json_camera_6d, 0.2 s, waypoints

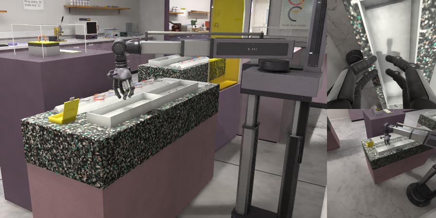R -198 -69 1604, 6 93 36, -77 -19 61, 19, tips 18 -18 147, 18 17 147, -18 17 147, -18 -17 147. Camera 1362, 1 -96 -28
{"arm": {"position": [-0.198, -0.069, 1.604], "rotation": [-0.632, 0.312, -0.709, -0.773, -0.186, 0.607], "gripper": 0.019, "thumb": [0.018, -0.018, 0.147], "index": [0.018, 0.017, 0.147], "middle": [-0.018, 0.017, 0.147], "ring": [-0.018, -0.017, 0.147]}}

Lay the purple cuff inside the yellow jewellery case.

{"arm": {"position": [-0.213, -0.080, 1.641], "rotation": [-0.750, 0.286, -0.597, -0.657, -0.220, 0.721], "gripper": 0.019, "thumb": [0.018, -0.018, 0.147], "index": [0.018, 0.017, 0.147], "middle": [-0.018, 0.017, 0.147], "ring": [-0.018, -0.017, 0.147]}}
